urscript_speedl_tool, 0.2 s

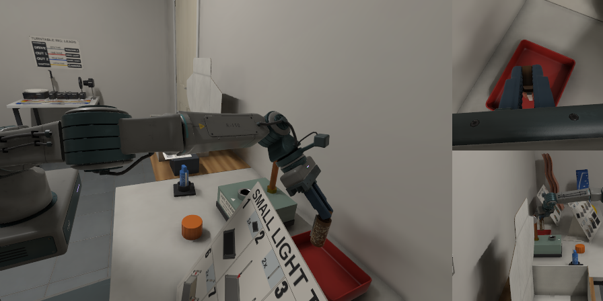R 247 293 397, 58 70 -42, -58 0 -81, 11. Camera 462, 3 38 93, 100 -7 0

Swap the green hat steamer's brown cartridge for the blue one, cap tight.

speedl(in_tool([-0.036, 0.002, 0.040, 0.00, 0.00, 0.00]), a=5)
rq_move(255)
